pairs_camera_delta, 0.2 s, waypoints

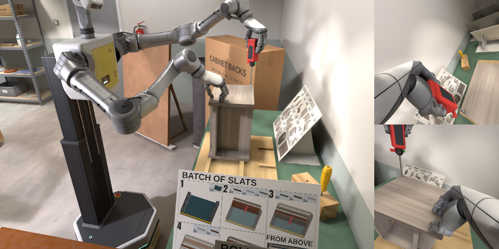R 133 -131 1202, 14 67 73, 97 5 -24, 24, tips 15 31 134, 24 70 136, 7 71 135, -12 72 131. L 332 -360 1280, 10 90 43, -69 -25 68, 35, tips 12 -9 136, 25 -60 136, 7 -61 137, -11 -53 131. Base. Camera 1509, -3 -89 -45

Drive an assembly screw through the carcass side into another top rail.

R: position x=+1 y=+13 z=+8 rotation rx=+1.2 ry=-0.8 rz=+1.7 grip=-1 thumb thumb_x=+0 thumb_y=+0 thumb_z=+0 index index_x=+0 index_y=+0 index_z=+0 middle middle_x=+0 middle_y=+0 middle_z=+0 ring ring_x=-2 ring_y=+8 ring_z=+4 | L: position x=+2 y=+7 z=+3 rotation rx=+0.0 ry=+0.8 rz=+0.8 grip=-15 thumb thumb_x=-7 thumb_y=-49 thumb_z=-10 index index_x=-6 index_y=+29 index_z=-16 middle middle_x=-1 middle_y=+17 middle_z=-8 ring ring_x=-1 ring_y=+0 ring_z=+1 | base forward=-1 left=+0 turn_left=+0.0
